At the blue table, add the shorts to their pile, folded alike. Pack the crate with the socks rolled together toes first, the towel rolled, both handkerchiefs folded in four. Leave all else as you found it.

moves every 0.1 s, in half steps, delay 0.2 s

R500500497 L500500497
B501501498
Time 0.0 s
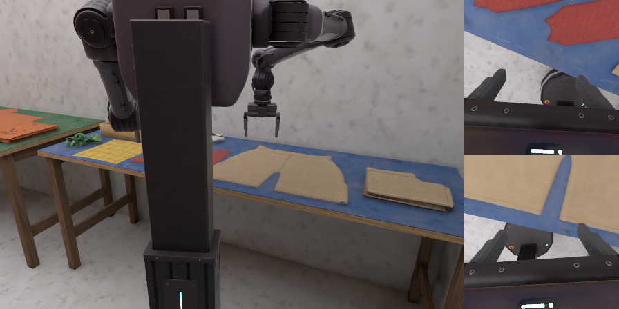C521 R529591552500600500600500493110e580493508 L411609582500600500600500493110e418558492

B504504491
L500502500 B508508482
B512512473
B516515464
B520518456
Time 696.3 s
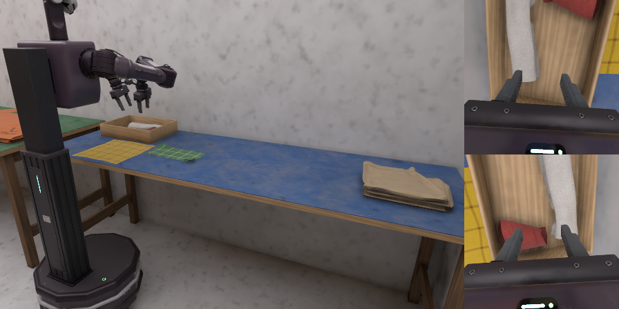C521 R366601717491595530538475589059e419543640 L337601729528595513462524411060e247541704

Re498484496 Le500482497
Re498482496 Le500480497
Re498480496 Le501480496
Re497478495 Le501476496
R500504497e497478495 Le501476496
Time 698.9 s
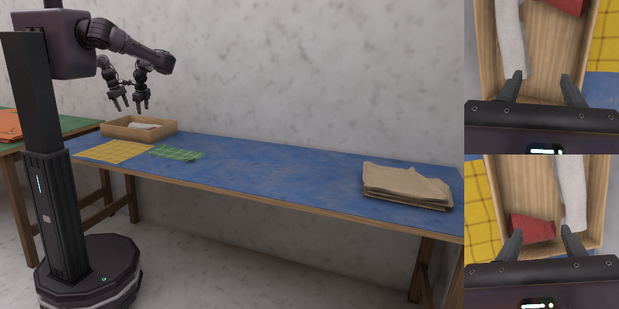C521 R368601705492596527538478590056e422527630 L333601719525596513461522411057e243524700

R507508420491500498500 L472508433496500507500
R507508420491500498500e524490468 L472508433496500507500
R505508419493500496500e524480473 L474510434496498507500
R505508421494502498496e525474476 L474510434498498506496
R505512421493502499500e523482472 L472512433496500507500e497492503
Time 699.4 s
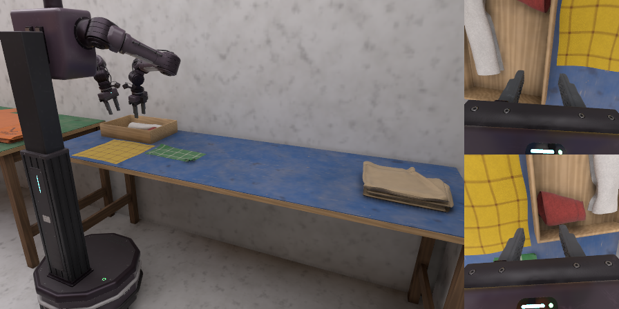C521 R369603682495598520538483591053e428526621 L326603701518598510461516409054e240525697

R505512421492500501500 L474512434495500506500e501488506
R505518421490500502500 L475516436493500505500e496500499
R507522423490500502497 L474522434492500504497
R504526423490500502500 L473526436492500504500
R504530423492500504500 L474530437492500504500
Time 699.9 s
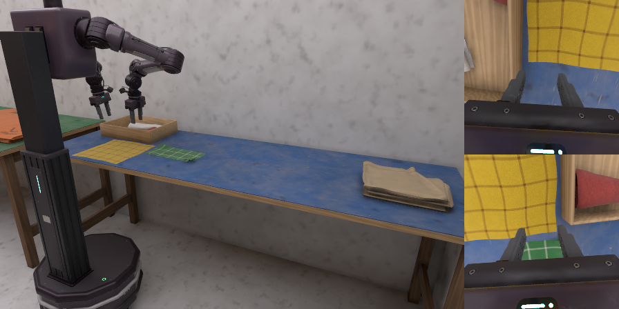C521 R371607661494599513539491591046e434524610 L318607683513599505461510409047e239526697

R506534424492500504500 L476534438491500505500
R506536427492500504500 L476536438492500504500
R503530440492500504500 L481530451493500502500
R500522459495500503497 L485522464494500501497
R499512479 L491512482497500500500
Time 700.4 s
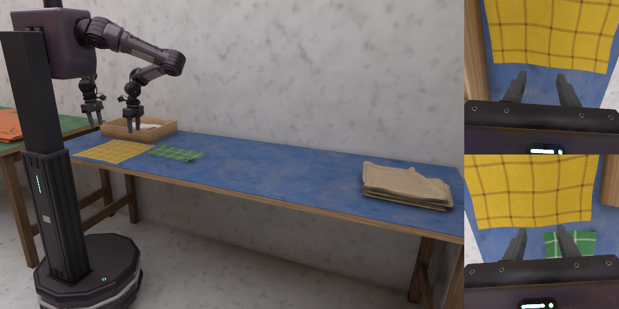C521 R372615642491599505540499592046e437525597 L312615668510600498461502408047e236531693

R501504493 L497506495
hold
hold
hold
hold
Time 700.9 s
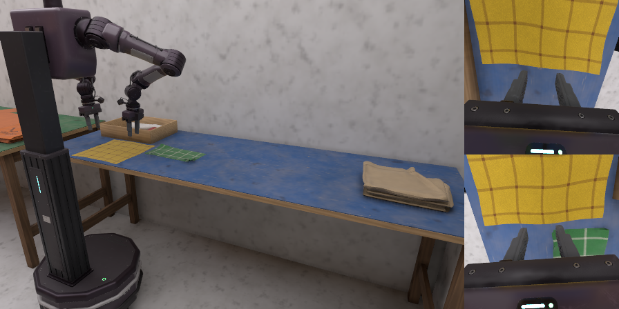C521 R372616639490599504540500592043e437524595 L311617666509599496461500408044e236532692

R498502499
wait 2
R498502499
hold
R498502499
hold
R498504499
R498514499500500497500 L500514497
R500528497 L501528496500500503500
R498542499498500496500 L502542494502500504500
R500552497498500496497 L504552495503500505497
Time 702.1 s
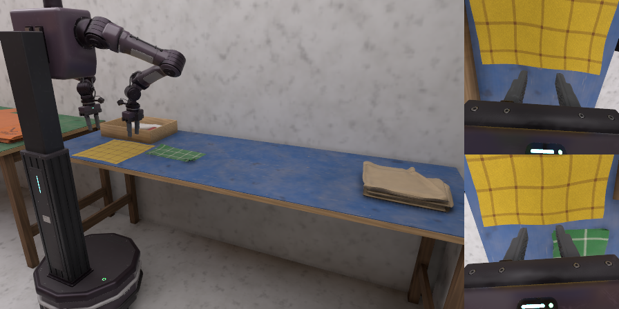C521 R372619639491600504540500592043e436526596 L311619665509600496461500408044e237533692

R498554496498498496500 L502554494503500505500
R498550496498500493500e486520520 L502550494502500504500e523518498
R497544497498500493500 L501544496502500504500
R498536499499500494500 L501538498503500505500
R500532497498500496500 L500530497
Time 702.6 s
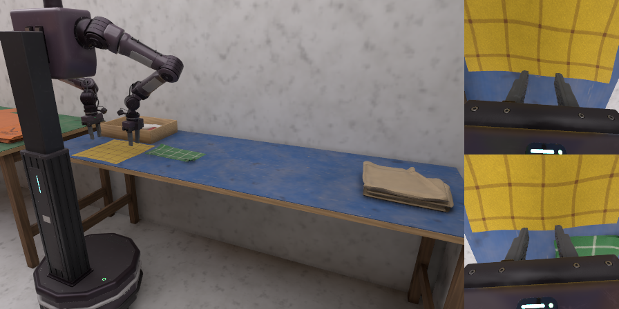C521 R372632639496600501539501592040e432532600 L312632664504600498461500408041e243539690

R500526497 L500526497502500501500
R498522499500500497500 L500524497502500501497
R498522499500500497497 L498522499
R498520499 L498518499502500501500
R498518499 L498516499
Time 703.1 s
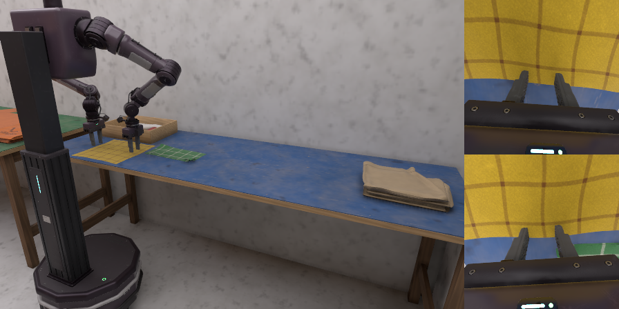C521 R372639639499600500539500592040e430536602 L312639664501600500461500408041e246542689

R498514499 L501514498
R500510497 L500512500
R500508497 L498508499499500502500
hold
R498506499498500499500
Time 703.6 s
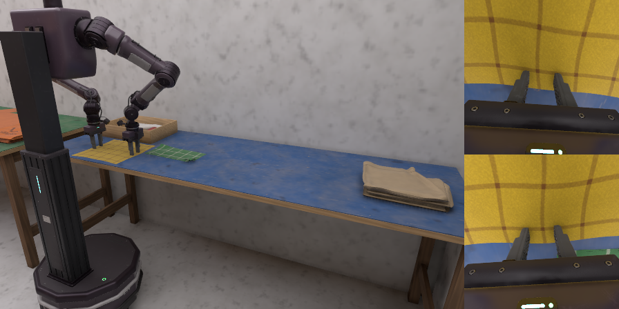C521 R372643639499600500539500592037e429537602 L312643664500600500461500408038e247543688

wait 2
R500506497
R500506497500500500497 L498506499500500500497
hold
L498504499
hold
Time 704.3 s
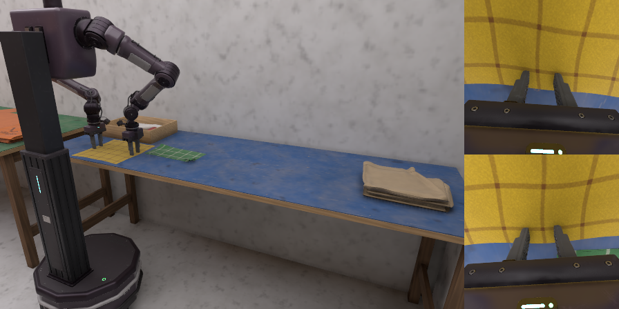C521 R372643639500600500539500592037e429537603 L312643664500600500461500408038e247543688

R500506497500500500497
L498504499500500500497
R500506497500500500497
L498504499500500500497
R500506497500500500497
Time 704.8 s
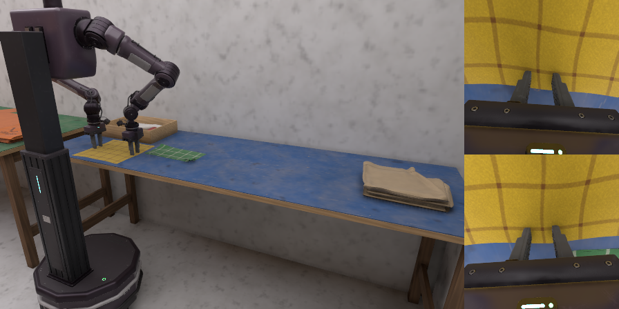C521 R372643639500600500539500592029e429537603 L312643664500600500460500408032e247543689

L498504499500500500497
R500506497500500500497
L498504499500500500497
R500506497500500500497
L498504499500500500497
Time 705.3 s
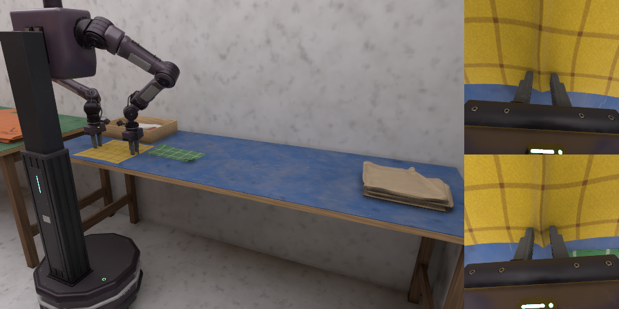C521 R372643639500600500539500592024e429537603 L312643664500600500460500408023e247543688

R500506497500500500497
L498504499500500500497
R500506497500500500497
L498504499500500500497
R501506498500500500497
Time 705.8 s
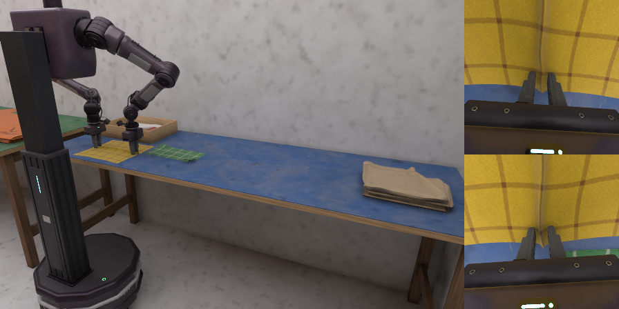C521 R372643639500600500539500592015e429537603 L313643664500600500460500408018e247543688

L498504499500500500497
R501506498500500500497
L498504499500500500497
R500506497500500500497
L498504499500500500497
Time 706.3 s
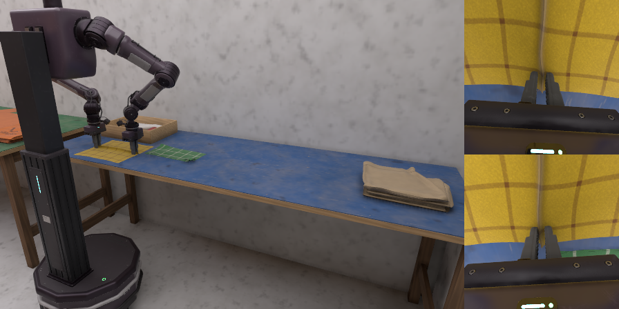C521 R372643639500600500539500592009e429537603 L313643664500600500460500408008e247543688

R500506497500500500497
hold
hold
hold
R500498497 L498496499
R500488497500500500508 L498486499
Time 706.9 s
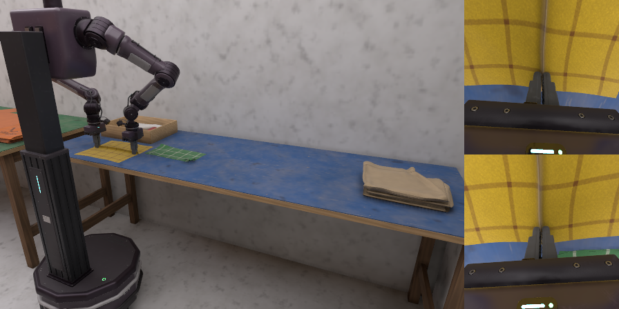C521 R372643639500600500539500592002e429537603 L313643664500600500460500408002e247543688

R500474500502500501500 L499474502
R500466500 L499466502500500497500
R500462500500500503500 L500464500
R500462500 L498464499
R500464500 L500464500498500499500
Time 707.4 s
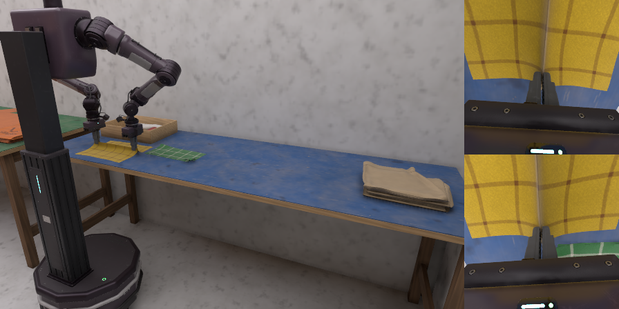C521 R372635639498600501539500592002e431534601 L313635664501600500460500408002e245541690

R502466501502500501500 L502464501e500484513
R500464503 L502464501
R500464503500500503500e509480505 L500464503500500500500
R500464503 L502464504500500497500
R502462504503500500500 L501462506503500497500e502476517
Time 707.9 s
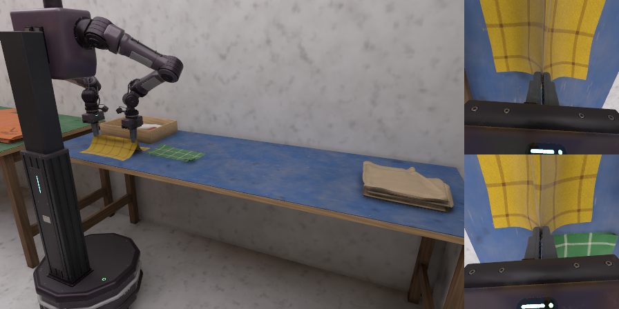C521 R372625640497600501539500592002e434530601 L313624665502600499461500408002e244537692

R504458508 L502460510e510466526
R507458514503500500500 L507458514501500498500e514460527
R509460518503500500500 L509460518503500497500e514456527
R509462520503500500500 L508462519e512456526
R509466523504500498500 L508466522503500497500e512458520
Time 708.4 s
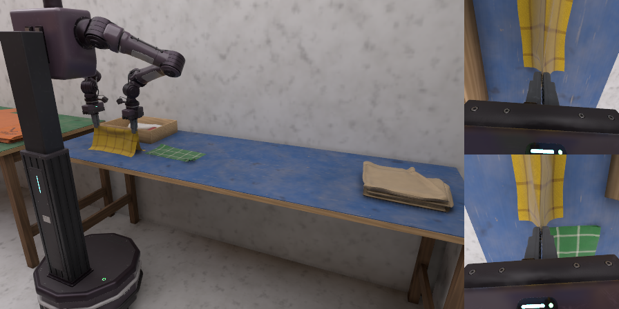C521 R374613643496600504539498592002e436525601 L315613669505600501461503408002e246528698

R509472523504500498500 L509472523e510458519
R509482523503500500500 L509482523503500500500e512464517
R511488525503500500500e505482509 L511486525504500498500e507472511
R513490529506500499500e504476514 L512488526
R511488530e504480514 L511490530503500497500
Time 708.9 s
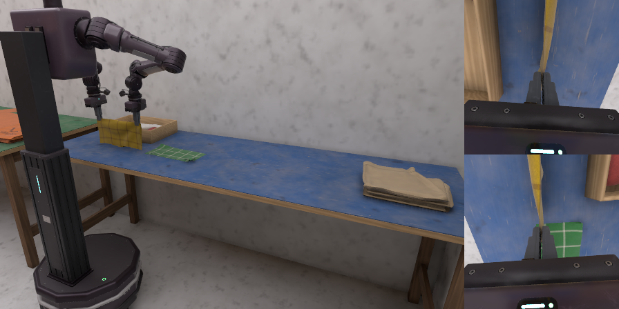C521 R377606650497600507539495592002e437521603 L318605675507600504461506408002e248518703

R513490531503500500500 L513492534
R513492534503500500500 L515492536503500497500
R515496538504500501500 L516494537
R516498537 L516496537504500498500
R513498529503500500500 L514498530
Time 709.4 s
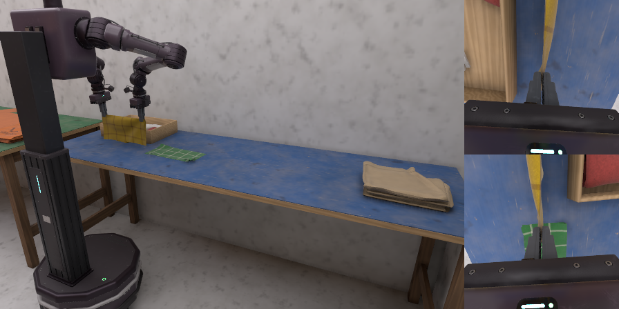C521 R381603660497599511539491592002e437518606 L322603685509599505461509408002e248515704

R509498523504500498500 L508500522
L502502510501500498500
hold
hold
hold
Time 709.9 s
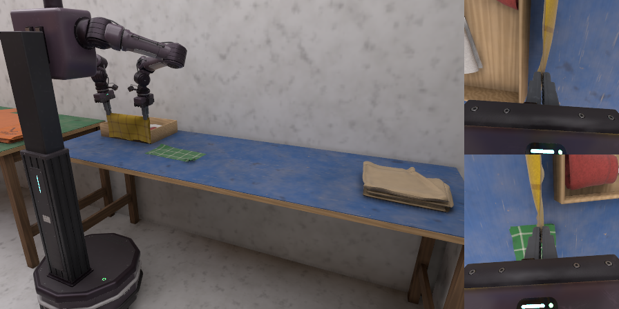C521 R383602665497599512539490592002e437518608 L324602690510599507461511409002e248515704

hold
R500502500
L498500499
hold
hold
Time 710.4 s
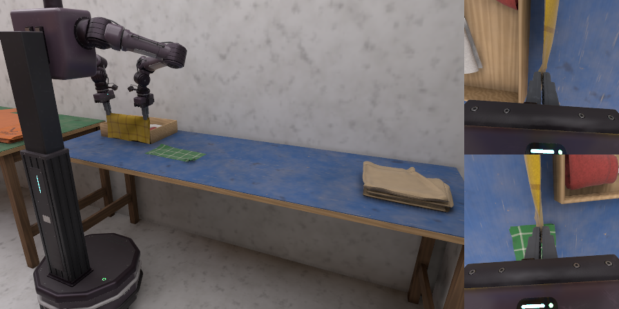C521 R383603665497599512539490591002e437518608 L324602690510599507461511409002e248515704

hold
hold
hold
hold
hold
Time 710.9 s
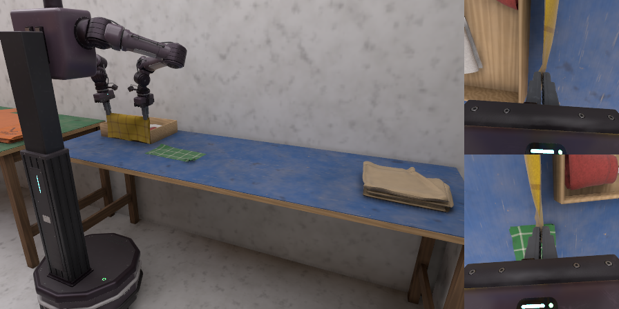C521 R383603665497599512539490591002e437518608 L324602690510599507461511409002e248514704

hold
hold
hold
hold
hold
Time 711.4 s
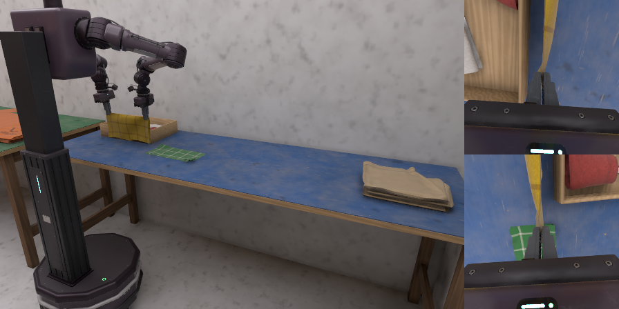C521 R383603665497599512539490591002e437518608 L324602690510599507461511409002e248514704

hold
hold
hold
hold
hold
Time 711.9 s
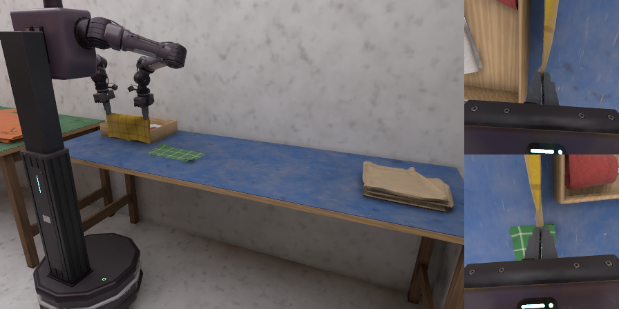C521 R383603665497599512539490591002e437518608 L324602690510599507461511409002e248514704

hold
Le500508497
Le495524491
L500502500e490536487
Le491538485
L498502499e493536484
R498506493 L497506495e491530485
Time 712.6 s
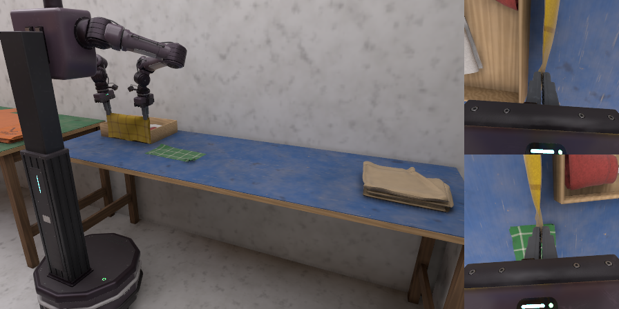C521 R383603665497599512539490592002e437518608 L324602690510599507461511409002e247521702

R496512489501500498500 L495512491503500500500e490522490
R493518486505500497500 L493518486507500498500e490518490
R491524482507500498500 L491524482508500496500
R492526478507500498500 L491526480507500498500
R492524478508500496500 L491524480507500498500
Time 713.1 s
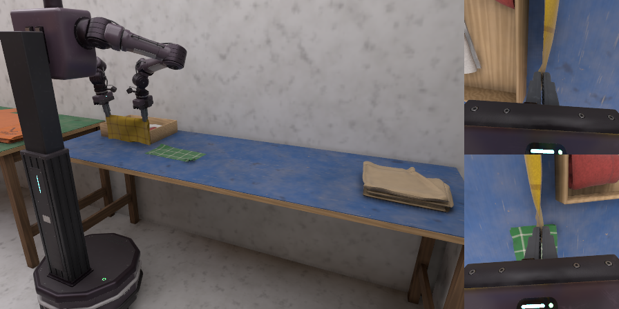C521 R382606663499599515539486591002e437519606 L323606688512599511461514409002e244528698

R491524480509500495500 L491524480508500496500
R491524480511500496500 L491524480509500495500
R489522478511500496500 L489522478511500493500
R489522478511500496500 L489522478512500495500
R491522480511500496500 L491522477511502496500
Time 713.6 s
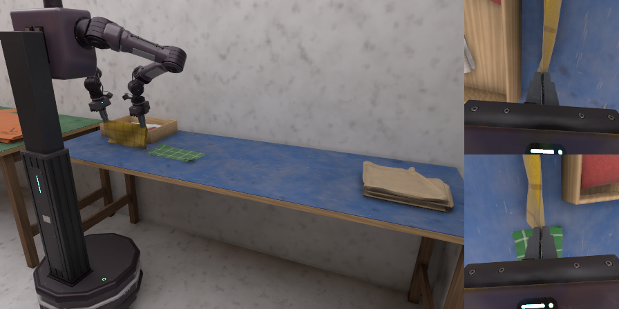C521 R380612657502597524538477590002e437522599 L321612683515597519462523411002e240531695

R491522477511500496500 L492522478511502496500
R491520477511500496500 L489522478509500495500
R489520478511500496500 L489520478511500493500
R489520478512500495500 L491520477512500495500
R489520478512500495500 L491520477511500496500
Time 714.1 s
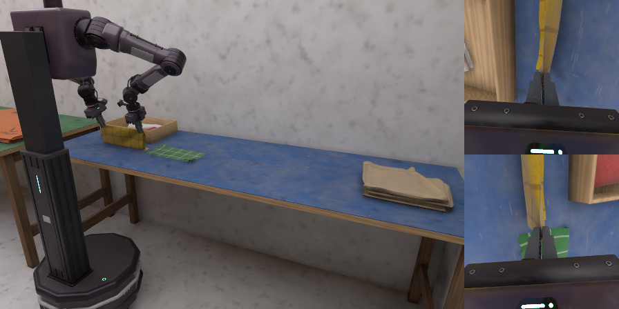C521 R377618652506594533537467587002e438523592 L318618677520594528463534414002e235533691

R489520478511500496500e501498498 L492520478509500495500
R491520480511500496500 L492520478511500493500
R491520480511500496500 L492522478511500493500
R491522480512500495500e490520515 L491522480509500495500
R492522481514500496500e484530513 L489522478511500496500
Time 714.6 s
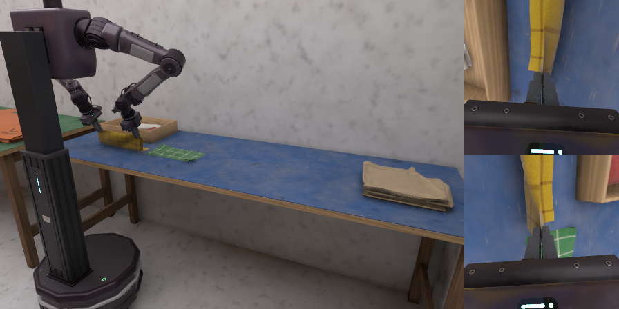C521 R374623646510590542535457583002e437524592 L316623671524590538464544418002e241528697

R491520480514500496500e481538510 L491522477512500495500
R493516484511500496500e482534509 L498518477508500494500e550516502
R496512489508502496500e485526506 L499512486505500497500e489544478
R494508492505502497500e487522503 L488510493506500499500e471552466
R494510492505500497500e487520500 L489510494505500497500e481550466
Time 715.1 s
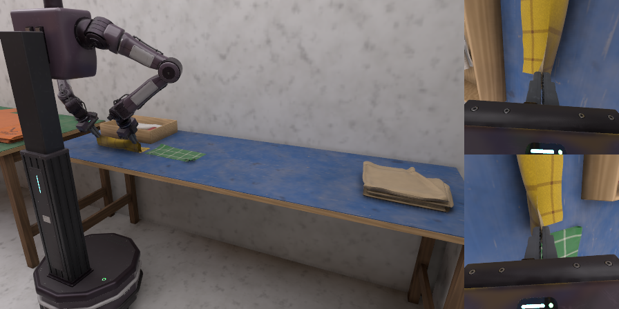C521 R373628641513585551534448578002e433533594 L315628666527585545466552422002e255531699

R495512491505500497500e487522497 L494512492505500497500e491550464
R494516485508500496500e481532492 L492516488510500498500e507556460
R492520481511500496500e473540486 L491520482512500495500e521562453
R491520480512500495500e472540480 L494520479511500493500e514558449
R491518482512500495500e471536476 L494520479511498493500e461560424
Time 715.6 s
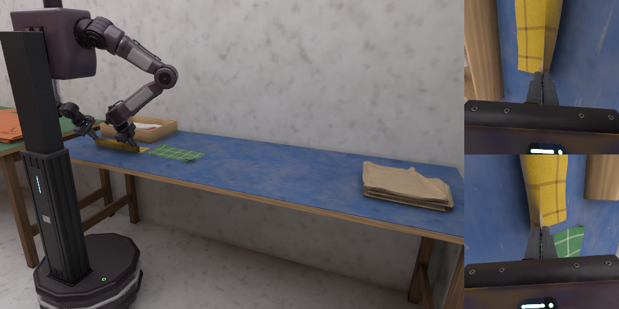C521 R371632638516581556532442575002e428540593 L312631663530581550467558426002e253546688

R491520482512500495500e470534473 L491522482512498495500e430556406
R491522480512502495500e469532469 L486524483514500496500e434542410
R489522478511500496500e468530466 L487522481514500496500e454532421
R491522480511500496500e471526466 L490522481512500495500e468524429
R493518484509500495500e475522471 L491518485509500495500e478516445
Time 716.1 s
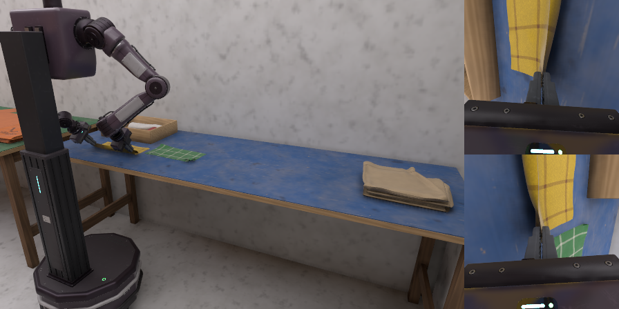C521 R369637633520574565529433568002e420550585 L310637658533574559470567432002e241558667

R495512488508500496500e479516478 L492514488508500496500e485510462
R498508493 L495510493e493506476
hold
hold
hold
